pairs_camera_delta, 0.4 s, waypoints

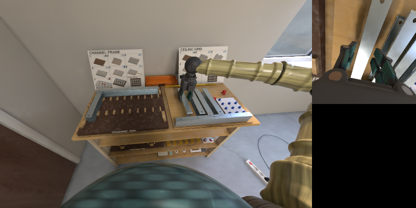R 195 -42 713, 0 70 71, 100 -7 6, 51. Base. Head 0 46. Camera 553, 0 -70 -72

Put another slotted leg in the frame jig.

position x=+1 y=+6 z=+6 rotation rx=+0.1 ry=-0.1 rz=+0.0 | base forward=+0 left=+0 turn_left=+0.0
